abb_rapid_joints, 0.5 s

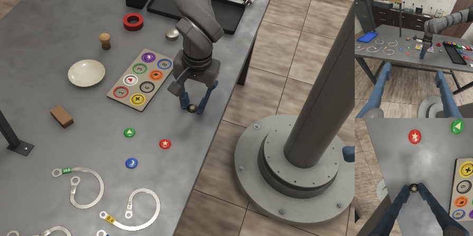R joints 66 33 -92 92 96 -91 60, 514 -148 15, 0 0 -100, 49 -87 0, 25. L joints 35 83 -59 131 116 -21 140, 430 184 232, 41 -79 -46, -88 -47 1, 124. Camera 920 271 776, -37 -44 -82, -77 63 1
T_ROB_R: MoveAbsJ [66.4,33.2,-92.1,92.1,95.8,-90.7,59.7], vmax, fine, tool0;
T_ROB_R: g_MoveTo 25.4;
T_ROB_L: MoveAbsJ [35.3,83.1,-59.4,131.0,116.2,-21.5,139.7], vmax, fine, tool0;
T_ROB_L: g_MoveTo 124.0;

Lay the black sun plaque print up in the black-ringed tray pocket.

T_ROB_R: MoveAbsJ [66.5,27.5,-94.6,95.6,94.8,-92.4,70.1], vmax, fine, tool0;
T_ROB_R: g_MoveTo 26.7;
T_ROB_L: MoveAbsJ [35.2,83.1,-59.4,131.0,116.4,-21.4,139.4], vmax, fine, tool0;
